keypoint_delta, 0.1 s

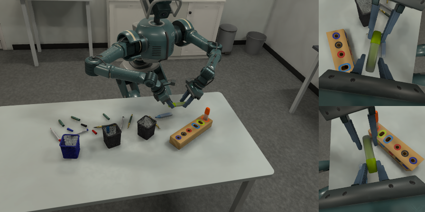R 147 900 1153, 58 80 15, 25 -1 -97, 27. L 217 899 1172, -48 87 -14, -28 0 96, 38. Base. Camera 1045, 6 62 78, 100 -9 0

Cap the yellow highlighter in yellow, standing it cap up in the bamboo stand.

R502500499501498495497500507 L514480507502500499502500499 B500500500
